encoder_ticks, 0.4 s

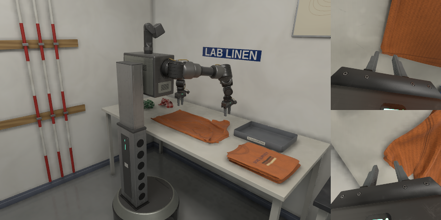R joints 86 22 -120 59 -55 7 43, 661 -291 85, 13 0 -99, -99 1 -13, 44. L joints 88 16 -119 80 -59 1 -116, 567 173 80, 3 0 -100, -100 1 -3, 38. Torso joints 825. Base. Camera -957 -1284 736, 64 70 -32, 74 -67 1
3029,2299,680,2724,1427,2132,2536,44,3045,2231,690,2957,1372,2063,734,38,825,0,0,2048

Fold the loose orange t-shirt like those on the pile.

2941,2158,585,2396,1410,2348,2431,41,2994,2203,672,2865,1402,2082,692,38,825,0,0,2048
